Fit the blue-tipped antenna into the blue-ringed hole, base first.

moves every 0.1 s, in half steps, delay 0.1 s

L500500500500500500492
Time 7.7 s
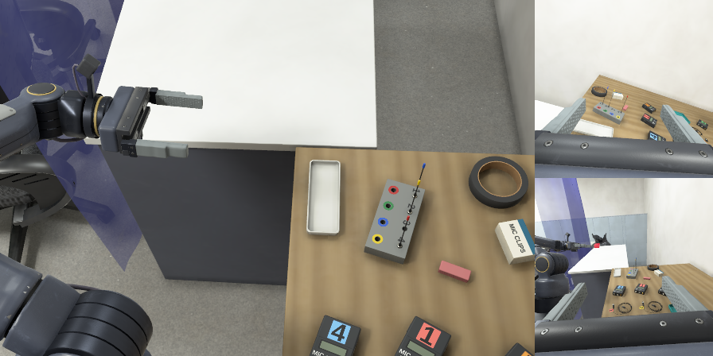C558 R523661210508507599600498492110e450619160 L468678389599507490492475404110e373643333

L511504500501500502500
L528510500503500507477
L551518500505500513500
L570526499506500517473
L584532500506500521500
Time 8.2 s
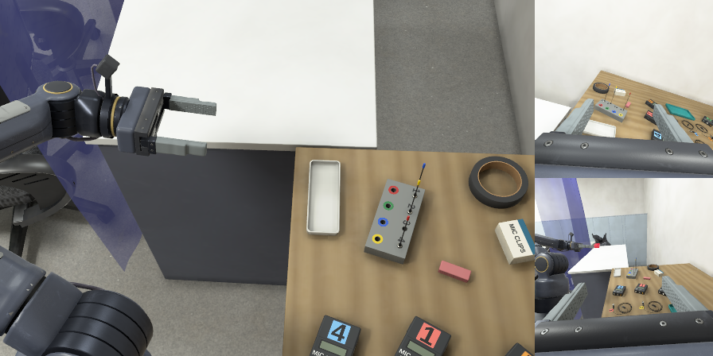C558 R523662210508507599600498492110e450619160 L478682389598516490494477403073e377640339

L591534502507498525478
L591536502507498525500
L594538500510500526478
L592538501509500524500
L592538501507498525483
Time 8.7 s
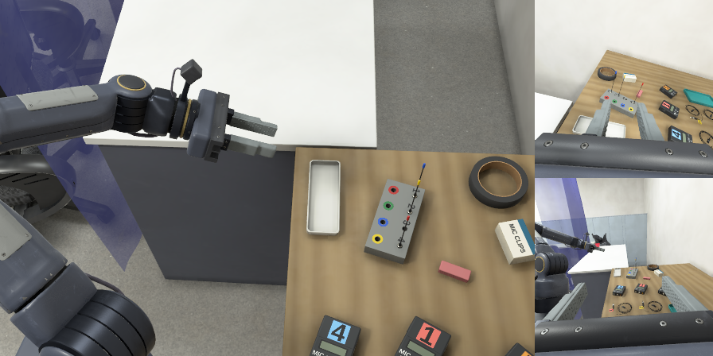C558 R523662210508507599600498492110e450619160 L503692389592538492498484401033e395631353

L591538502507498525500
R497498499 L592538501510498526500
L591540502510498526500
L591542502507498525500
L589546502507498525500
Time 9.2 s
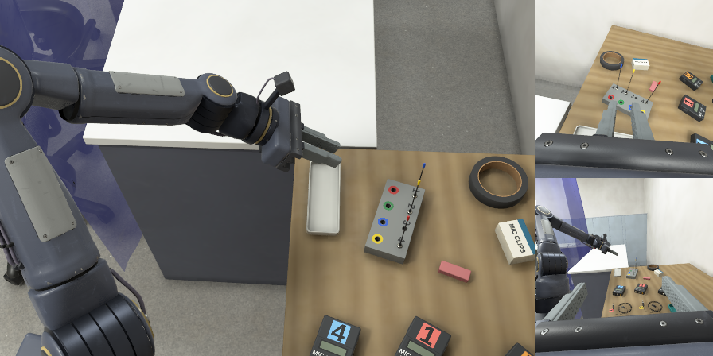C558 R523661210508507599600498492110e450619160 L528703389581559496502491400020e423623364

L584546502509500524500e620492516
L578544502509500524500e613498510
L568544504508498521500
L553536503506498517500
L532530500505498513500e558506499
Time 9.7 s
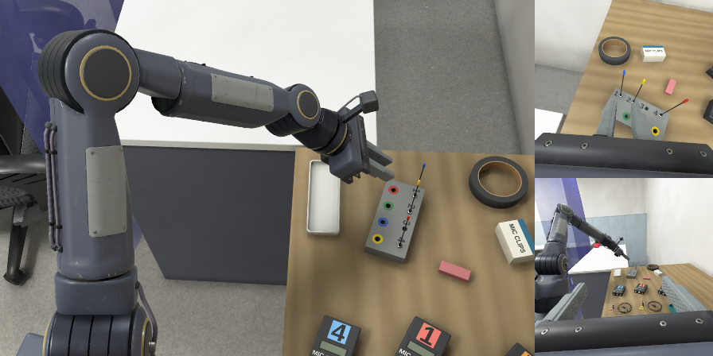C558 R523662210508507599600498492110e450619160 L548715390568573501503498400020e451623366

L515518501
L503508501501500504500
hold
hold
hold
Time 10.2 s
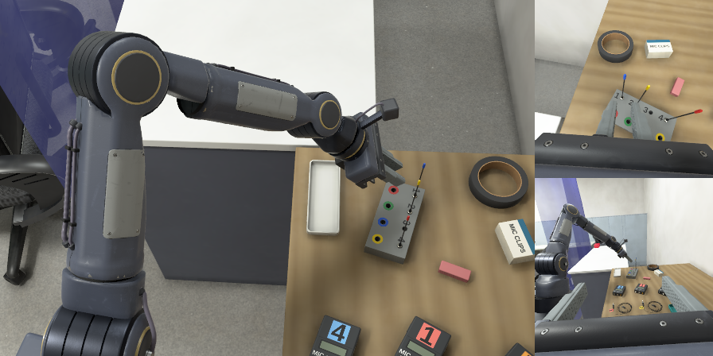C558 R523661210508507599600498492110e450619160 L550718390565576502503500400020e455624366

hold
hold
L495496498
hold
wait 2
L509512501
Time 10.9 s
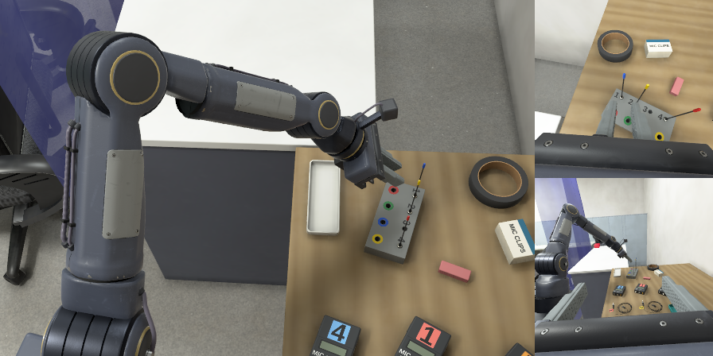C558 R523661210508507599600498492110e450619160 L550718390565576502503500400020e455624366

L520528503e517530521
L533542502e528542528
L537546503
L535542502
L529534502
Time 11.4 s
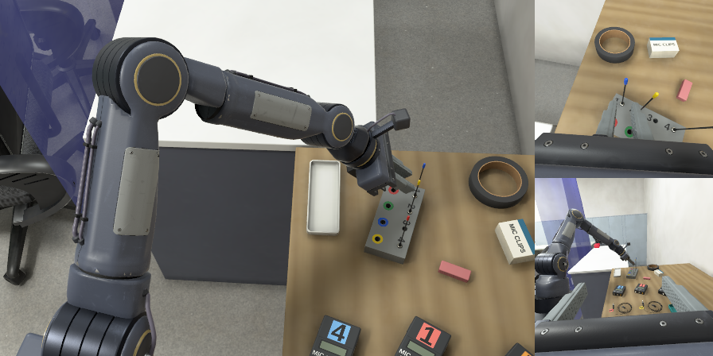C558 R523661210508507599600498492110e450619160 L556726390565576502503500400020e461631371

L520522501
L511514500
L504506499
hold
hold
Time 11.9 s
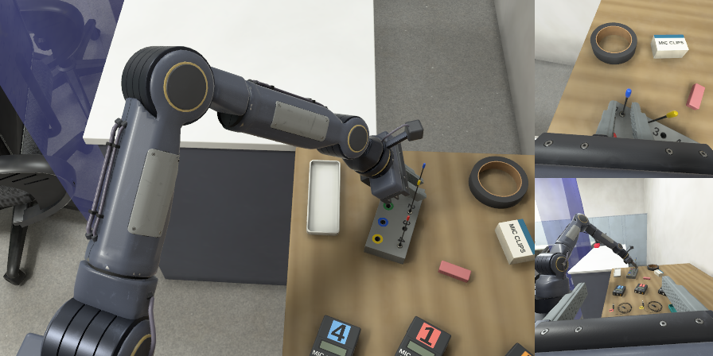C558 R523661210508507599600498492110e450619160 L562733391565576502503500400020e466637373

L497496499500500500480
hold
hold
hold
hold
hold
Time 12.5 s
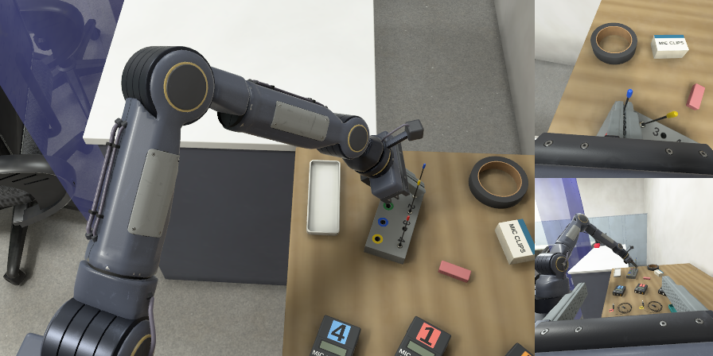C558 R523661210508507599600498492110e450619160 L562733391565576502503500400001e466637373

L499492498
L499486498e494496500
L497476499e491492499
L496472500e488488496
L487472499
L475476497
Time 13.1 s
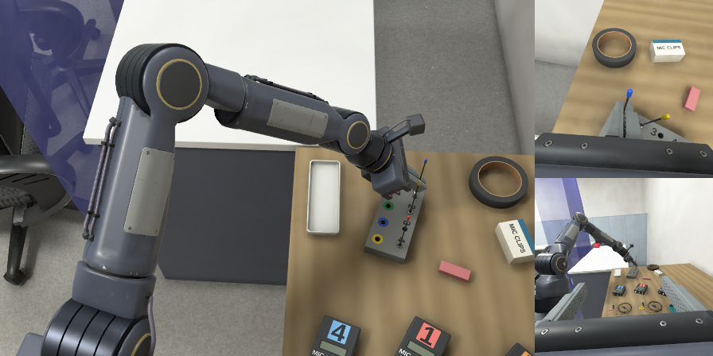C558 R523662210508507599600498492110e450619160 L561728391565576502503500400001e464634372

L459482488
L449490474
L449496462
L455502455500502500500
L466508455
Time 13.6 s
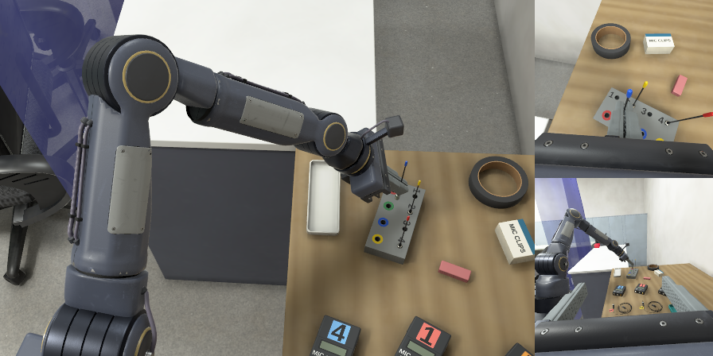C558 R523661210508507599600498492110e450619160 L551725386565576502503500400001e456629370

L477512462
L486512473
L492510486
L496506495
L497502497
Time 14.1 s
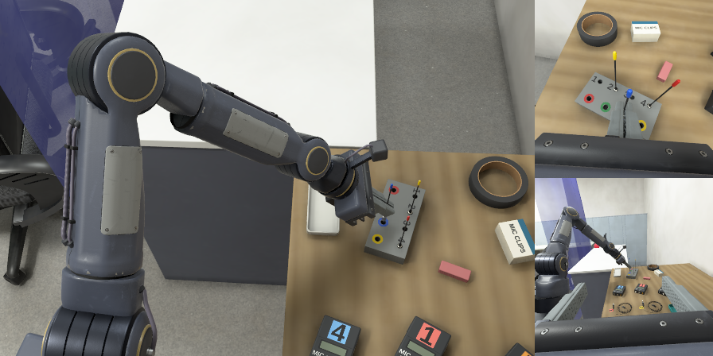C558 R523661210508507599600498492110e450619160 L546728378565576502503500400001e454627369

hold
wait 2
L498500501
L498502501
L497504499
L499506498
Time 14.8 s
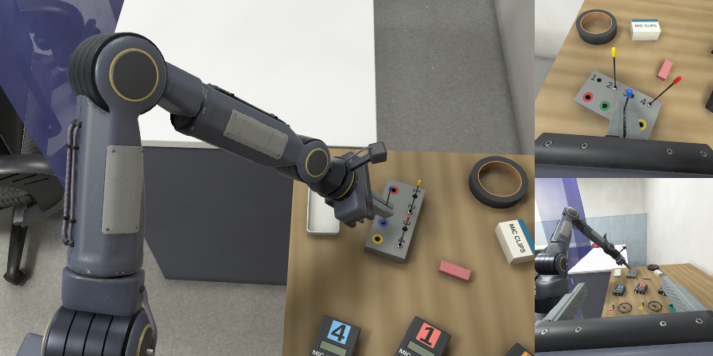C558 R523661210508507599600498492110e450619160 L546729378565576502503500400001e454628370

L497508499
L498508501
L498508501
L498506501
L497506499
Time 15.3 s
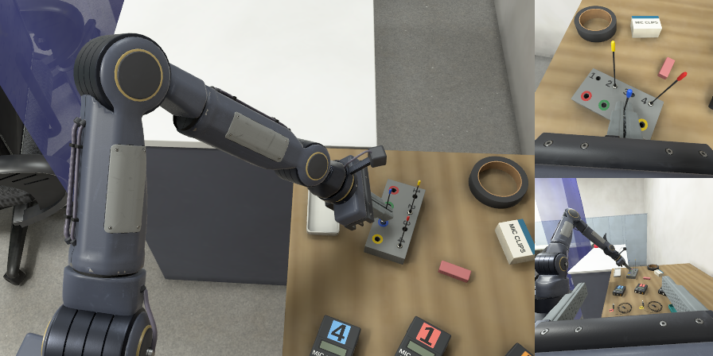C558 R523661210508507599600498492110e450619160 L546731378565576502502500400001e454629371

L497506499
L497504499
hold
hold
L497500499500500500529
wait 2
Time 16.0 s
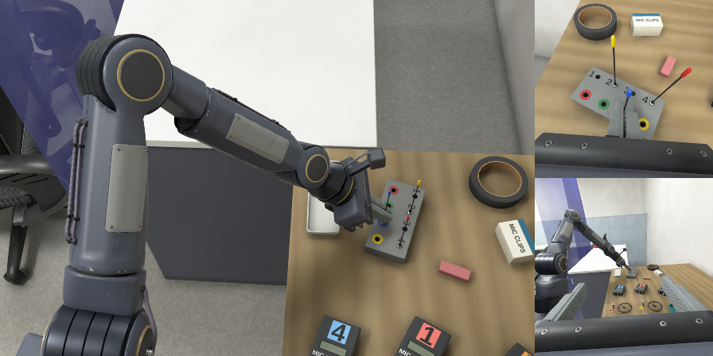C558 R523661210508507599600498492110e450619160 L546733378565576502503500400001e455630372

hold
hold
hold
L491490499
L480476499
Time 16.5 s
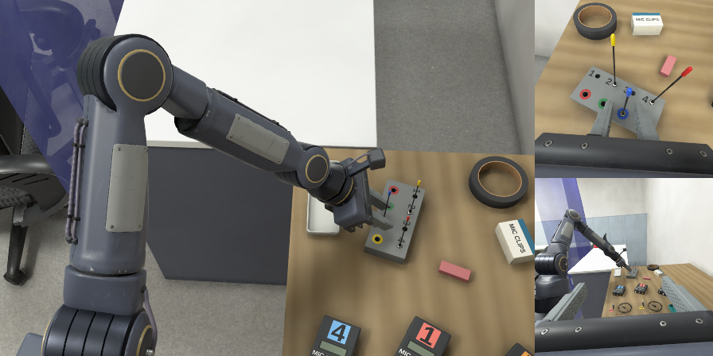C558 R523661210508507599600498492110e450619160 L546733378565576502503500400030e454630372

L461456500
L443434496
L435424497
L433422498
L444434498
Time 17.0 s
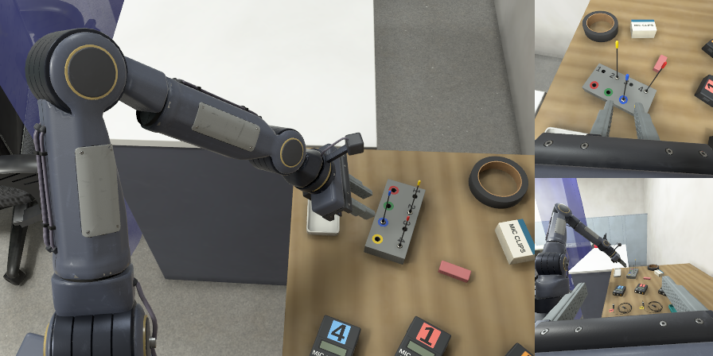C558 R523661210508507599600498492110e450619160 L535720377565576502503500400030e441621365

L458454497e447480467
L476472499e463492482
L487486501e483498494
Le496500500
hold
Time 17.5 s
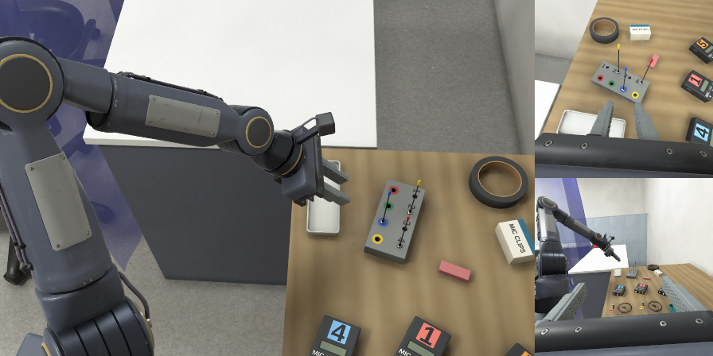C558 R523661210508507599600498492110e450619160 L525709377565576502503500400030e430615356

hold
hold
hold
hold
hold
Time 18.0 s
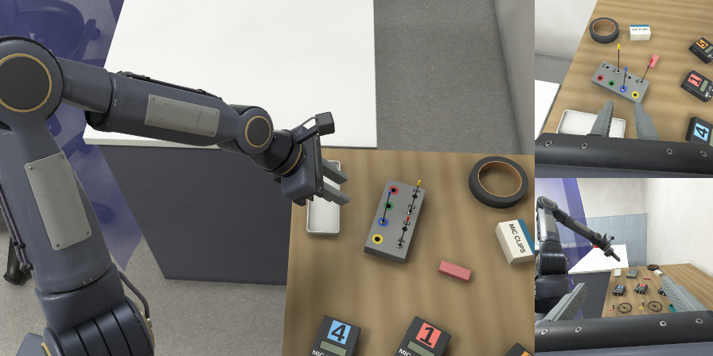C558 R523661210508507599600498492110e450619160 L525709377565576502502500400030e430615356

hold
hold
hold
hold
hold
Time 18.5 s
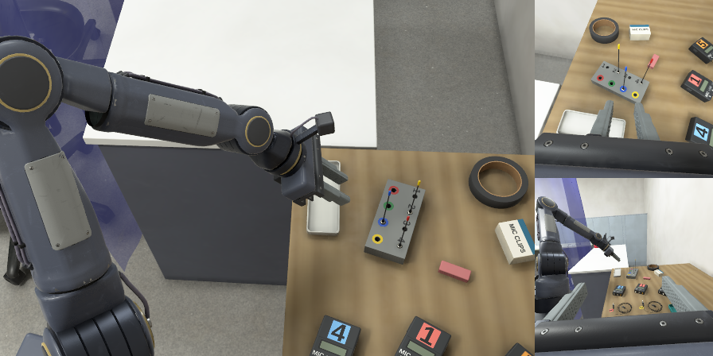C558 R523661210508507599600498492110e450619160 L525709377565576502503500400030e430615356

done
